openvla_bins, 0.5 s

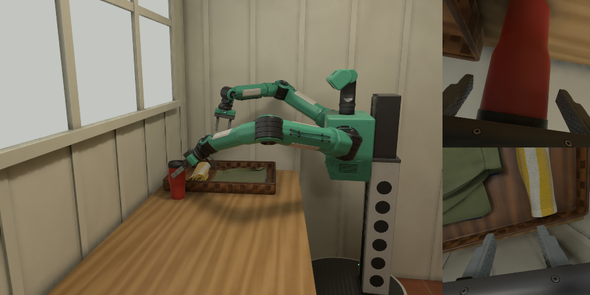R 6 -97 1999, -17 96 24, -97 -20 12, 54. L -203 112 1662, -75 61 27, -17 22 -96, 110. Base. Camera 585, -1 -98 -21

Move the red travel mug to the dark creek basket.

128 128 128 128 128 128 126 126 129 129 128 128 128 255 128 128 128
